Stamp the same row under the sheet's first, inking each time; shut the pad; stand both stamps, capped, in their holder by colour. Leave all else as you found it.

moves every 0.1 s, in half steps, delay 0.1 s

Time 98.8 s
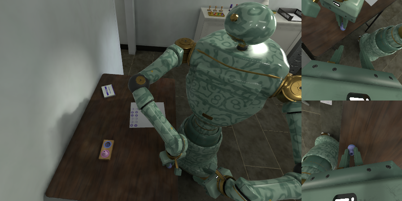C547 R530698324501600500406501467014e491611376 L559680307465578551582499557050e649644296

R481434506501506502500
R458428513500514500500
R432450523500526500500
R413480530502534499500
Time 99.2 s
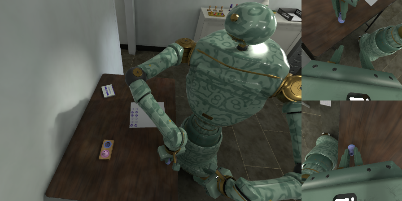C547 R524685326500600499403500474014e484603383 L559680307465578551582499557050e649644296

R403494531502536499500
R403498531500536500500
R403500531501536502500
R403500531501534502500
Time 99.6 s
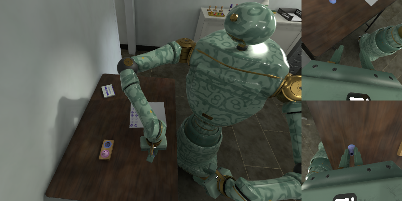C547 R505683332501600500400501498014e477602393 L559680307465578551582499557050e649644296

R403498531500534500500
R401498532500536500500
R401498532501536502500
R403500531501536502500
